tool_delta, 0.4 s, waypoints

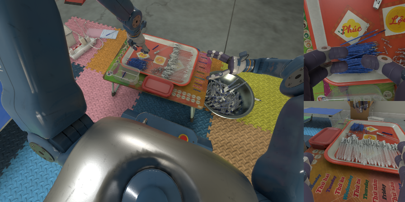R 292 471 404, -96 19 19, 18 -7 98, 126, tips 0 -75 146, 12 74 147, -12 74 147. L -71 476 518, 5 94 33, 82 15 -56, 17, tips 0 18 129, 12 -16 130, -12 -16 130. Camera 854, -1 92 40, 100 1 0

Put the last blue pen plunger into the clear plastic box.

R500500500500500500500 L605517558497514519501t500501500i500500500m500500500
